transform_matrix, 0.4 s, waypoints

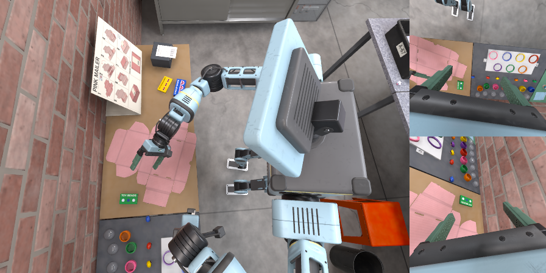R 600 93 209, 46 74 -49, 57 18 80, 110. L 391 310 353, 0 0 -100, 0 100 0, 110. Base. Camera 388 207 1092, -3 -29 -96, -100 -7 6
right matrix: -0.679 0.571 0.462 0.600 0.651 0.176 0.738 0.093 0.340 0.802 -0.491 0.209; gripper: 0.110
left matrix: -1.000 -0.002 0.002 0.391 -0.002 1.000 -0.001 0.310 -0.002 -0.001 -1.000 0.353; gripper: 0.110
base: 0.000 0.000 0.000

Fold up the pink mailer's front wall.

right matrix: -0.310 0.894 0.324 0.588 0.799 0.061 0.598 0.051 0.515 0.445 -0.733 0.144
left matrix: -1.000 -0.002 0.002 0.390 -0.002 1.000 -0.001 0.310 -0.002 -0.001 -1.000 0.353
